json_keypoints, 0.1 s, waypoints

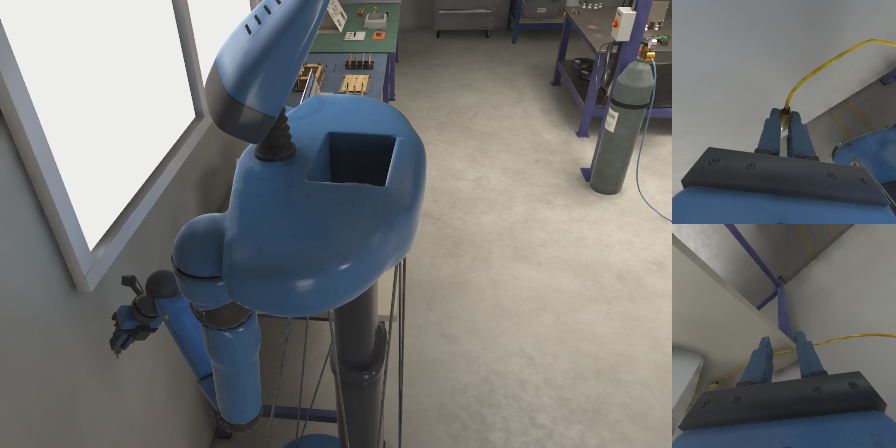R 375 -286 124, 25 -11 -96, 42 91 0, 34. L 441 99 299, 63 14 -77, -52 -65 -55, 15. Base. Camera -282 869 1269, 18 -79 -58, -98 -20 -4
{"right": {"points": [345.3, -273.1, 239.9, 363.7, -310.7, 124.3, 386.2, -261.4, 124.5]}, "left": {"points": [365.6, 82.8, 391.5, 431.6, 88.0, 289.9, 449.9, 110.9, 309.0]}, "base": [0.0, 0.0, 0.000]}

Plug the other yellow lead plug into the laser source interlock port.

{"right": {"points": [379.5, -337.8, 239.6, 389.7, -382.7, 125.6, 425.5, -342.1, 125.6]}, "left": {"points": [363.7, 73.6, 431.0, 443.5, 95.5, 343.5, 453.0, 106.7, 357.3]}, "base": [-0.4, 0.1, 0.000]}
